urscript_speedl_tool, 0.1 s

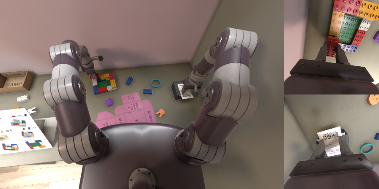R 289 744 398, 0 100 0, -100 0 -6, 46. L -337 769 541, 0 100 0, 28 0 -96, 30. Base. Head 0 63. Camera 845, 0 89 45, 100 0 0

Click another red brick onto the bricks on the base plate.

speedl(in_tool([0.000, 0.000, 0.000, 0.00, 0.00, 0.00]), a=5) # right
rq_move(130) # right
speedl(in_tool([-0.005, -0.003, 0.021, 0.00, 0.00, 0.00]), a=5) # left
rq_move(255) # left
set_base([0.000, 0.000, 0.00])
set_head([0.00, 0.00])
